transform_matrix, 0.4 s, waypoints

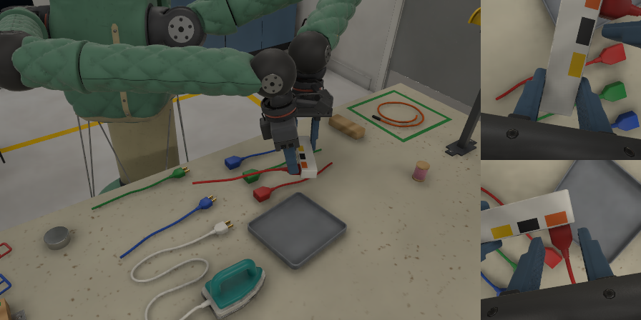R 623 537 942, 1 25 -97, 100 0 1, 38. L 539 572 925, 25 0 -97, 1 -100 0, 33. Camera 1285 433 1462, -79 -1 -62, -1 100 0
right matrix: 0.002 1.000 0.007 0.623 0.968 -0.004 0.250 0.537 0.250 0.007 -0.968 0.942; gripper: 0.038
left matrix: 0.967 0.009 0.254 0.539 0.008 -1.000 0.004 0.572 0.254 -0.002 -0.967 0.925; gripper: 0.033

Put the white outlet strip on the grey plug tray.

right matrix: 0.002 1.000 0.007 0.623 0.968 -0.004 0.249 0.492 0.249 0.007 -0.968 0.982
left matrix: 0.951 -0.177 0.252 0.583 -0.170 -0.984 -0.046 0.580 0.257 0.001 -0.967 0.913; gripper: 0.024
